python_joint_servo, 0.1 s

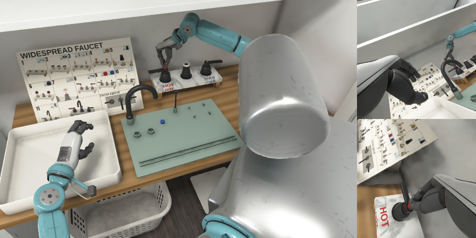R joints 98 52 -71 74 73 -69 17, 660 -372 146, 1 0 -100, 100 7 1, 0, tips 14 42 125, 22 50 126, 4 49 123. L joints 48 42 -34 98 126 -29 -57, 586 110 149, 36 -78 -51, -37 39 -84, 40, tips 15 -19 124, 21 -75 125, 4 -74 125. Torso joints 231. Base. Camera 81 375 709, 40 -60 -69, -82 -57 2
right.servo_j([1.712, 0.914, -1.236, 1.292, 1.273, -1.213, 0.296])
right.gripper.move(0.000)
right.move_thumb(0.014, 0.042, 0.125)
right.move_index(0.022, 0.050, 0.126)
right.move_middle(0.004, 0.049, 0.123)
left.servo_j([0.839, 0.735, -0.589, 1.710, 2.197, -0.514, -1.002])
left.gripper.move(0.040)
left.move_thumb(0.015, -0.019, 0.124)
left.move_index(0.021, -0.075, 0.125)
left.move_middle(0.004, -0.074, 0.125)
torso.move(0.231)
base.move(0.000, 0.000, 0.000)

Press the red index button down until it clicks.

right.servo_j([1.694, 0.913, -1.243, 1.284, 1.272, -1.200, 0.292])
right.move_thumb(0.016, 0.050, 0.122)
right.move_index(0.021, 0.045, 0.124)
right.move_middle(0.004, 0.050, 0.124)
left.servo_j([0.846, 0.732, -0.594, 1.704, 2.195, -0.515, -0.999])
left.move_thumb(0.014, -0.019, 0.124)
left.move_middle(0.004, -0.075, 0.125)
